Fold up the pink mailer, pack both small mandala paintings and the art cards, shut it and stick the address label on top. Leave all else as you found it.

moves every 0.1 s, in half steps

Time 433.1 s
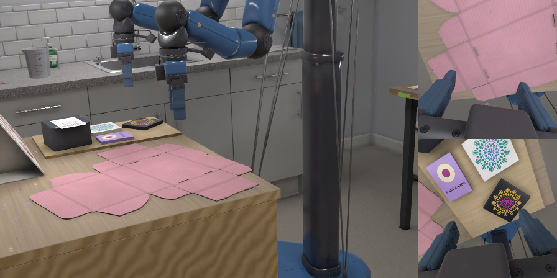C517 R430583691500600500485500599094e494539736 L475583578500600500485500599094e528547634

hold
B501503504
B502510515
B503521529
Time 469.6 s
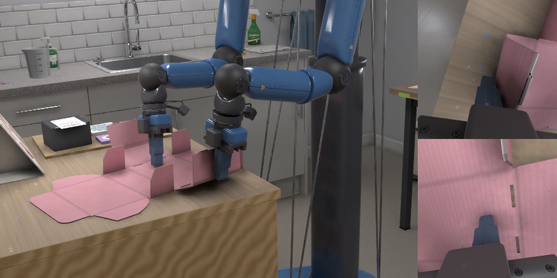C517 R457623602500597477438517576000e509567675 L499615552484598511439481577000e571566592

L474468528522500517500
L470478532522500517500
L466490537519500515500
L473498530512500511500
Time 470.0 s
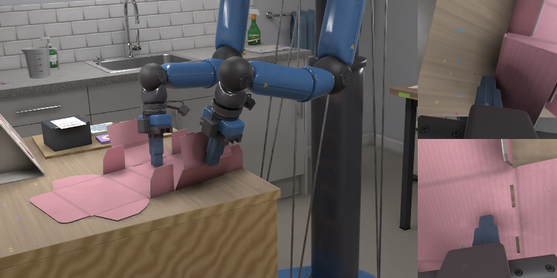C517 R457623602499597478438517576000e509567675 L493609558472593526442463572000e571566592

L508498485486498503500
R500512503500498500500 L543488441459496498500
R502484504498486511500 L543456441448512507500
R503450506497472521540 L525426463447534516540
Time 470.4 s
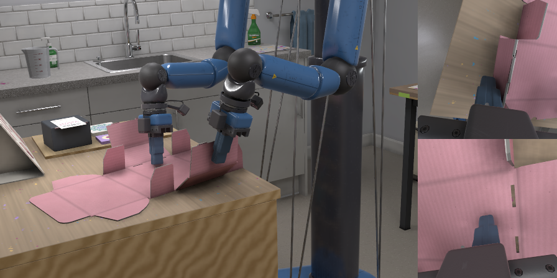C517 R457622602498597477434516573000e510567677 L498604551469595505446478581000e577568597

R505426510497462527540 L501418499454554518500
R508426518500456527540 L477430531461566513500
R511436526503448527540 L453464554468572506500
R511446532507444525540 L438496571473574497500
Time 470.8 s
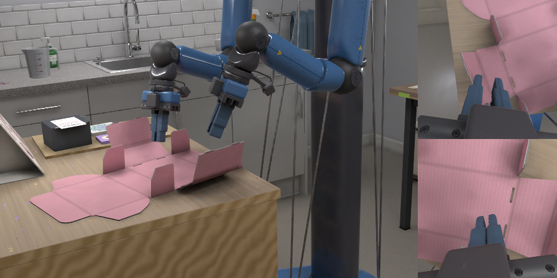C517 R459606606486595473412500547013e515568682 L494590556459591493491503600025e580569600

R510454536508442524540 L428512578477576495500
R510458536510442525540 L427520580484574496540
R514464538512442522540 L430532580497566500540
R520474540515442519529 L434542578510556504532
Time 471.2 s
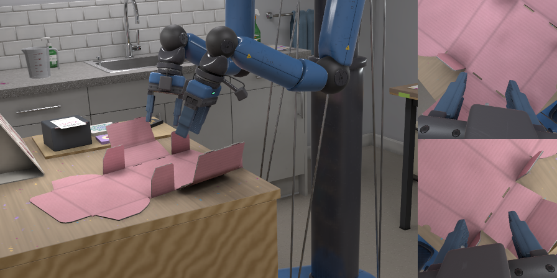C517 R462597614481594473402481503071e520569688 L478595574460592505544514588068e572567599

R523486543518442516500 L437550575520550505500
R529500543522442512500 L439554572526546505500
R532512542526444510500 L445560566524540503500
R530524541526448507500 L451564556521532503500
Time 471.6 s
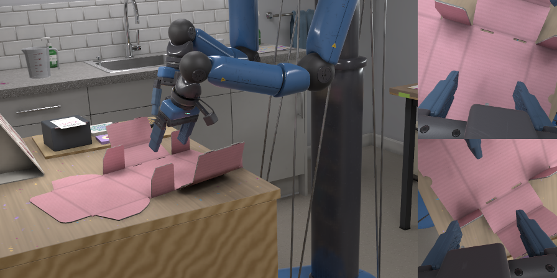C517 R468596624482596480413474458085e525569694 L465607590465587533573503568086e561564596

R523542532523462499500 L466570540514518502500
R514558518518478492500 L481570523
R506570505514492491500 L493554510
R503570500511498488500 L500532500
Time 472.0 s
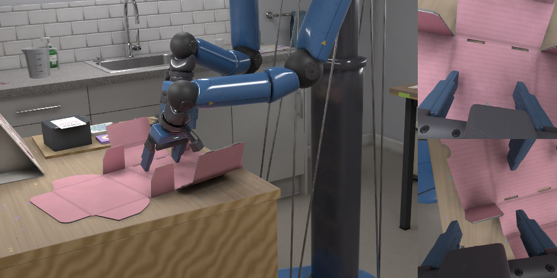C517 R471608628488599491423485438085e526569695 L460621596467585541578500562086e555562595

R501544501 L500514497
L501510499500500500500
R499502499
hold
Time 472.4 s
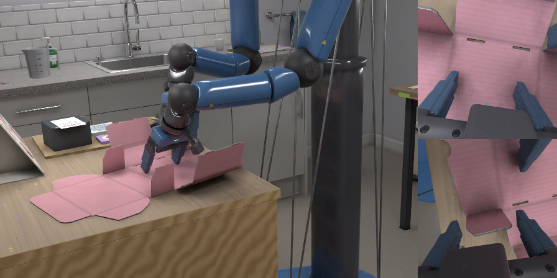C517 R472614628491599493423489438085e525569694 L460621596467584542579500562086e555562595

R494500497
R484498494 L500512497
R473496488 L500516497
R474490487
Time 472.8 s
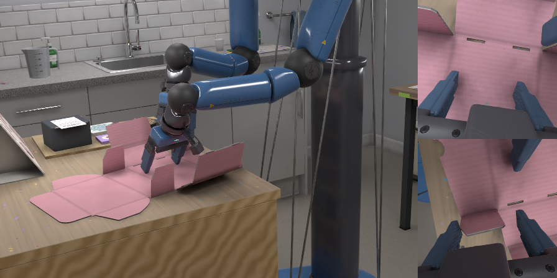C517 R469613627492599493422489438086e523569692 L460621596467584542579500562086e554561595

R477480484 L501516499
R472474477
R463470472
R456472465
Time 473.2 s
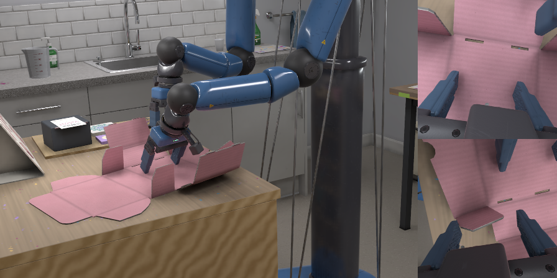C517 R464608624492600494423490438087e519569686 L459621596467584542578500562085e554561595

R452478461
R449490458
R447502457499502501500
R449514458503500497500
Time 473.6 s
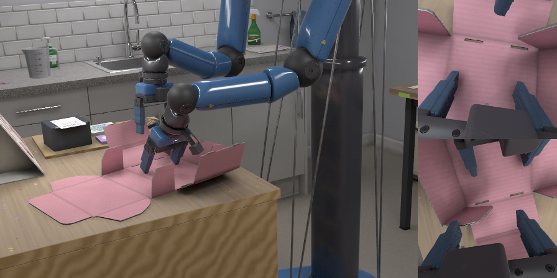C517 R455604616493600494422491438086e509567676 L459621596466584542578500562085e554561595

R453522462507498493500
R468522476505498494500
R485516489 L506508500499500499460
R494510497 L517472494499500499460
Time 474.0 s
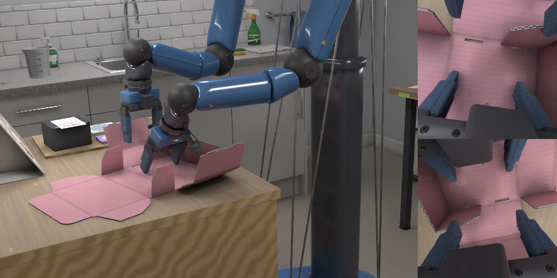C517 R448606610498600498423497437085e502564669 L459621596467584542578500562086e554562595

L528430490499500499460
L534404490497498500460
L542410498496498499500
L560444523492498500500
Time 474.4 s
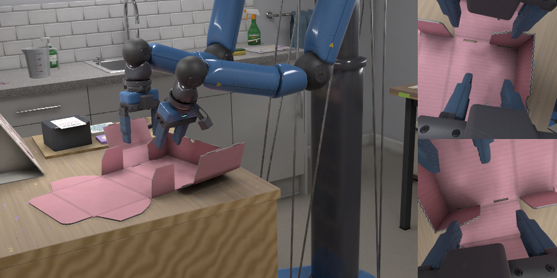C517 R448607610498600498423497437085e502564669 L467604594467585540578501563046e561564597

L571480546487498499500
L559518548488498495500
L536548541494500492500
L510572531498500490500
